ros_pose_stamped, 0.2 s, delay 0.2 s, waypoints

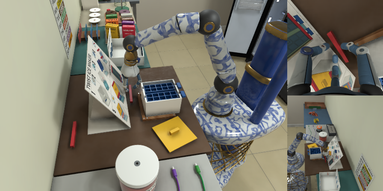R 497 -202 43, 8 -4 -100, -27 96 -6, 35, tips 0 -25 147, 22 13 147, -22 13 147. Base. Camera 700 575 731, -25 -68 -69, -94 35 -1
pose: {position: {x: 0.4974, y: -0.2020, z: 0.0434}, orientation: {x: -0.139, y: 0.989, z: -0.023, w: 0.036}}
gripper: {position: 0.0351}
thumb: {thumb_x: 0.0000, thumb_y: -0.0254, thumb_z: 0.1470}
index: {index_x: 0.0224, index_y: 0.0130, index_z: 0.1468}
middle: {middle_x: -0.0218, middle_y: 0.0129, middle_z: 0.1465}
base: {forward: 0.0000, left: 0.0000, turn_left: 0.000}

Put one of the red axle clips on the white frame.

pose: {position: {x: 0.4972, y: -0.2015, z: 0.0396}, orientation: {x: -0.138, y: 0.989, z: -0.023, w: 0.037}}
gripper: {position: 0.0347}
thumb: {thumb_x: 0.0000, thumb_y: -0.0255, thumb_z: 0.1470}
index: {index_x: 0.0224, index_y: 0.0127, index_z: 0.1471}
middle: {middle_x: -0.0221, middle_y: 0.0132, middle_z: 0.1467}
base: {forward: 0.0000, left: -0.0001, turn_left: 0.000}
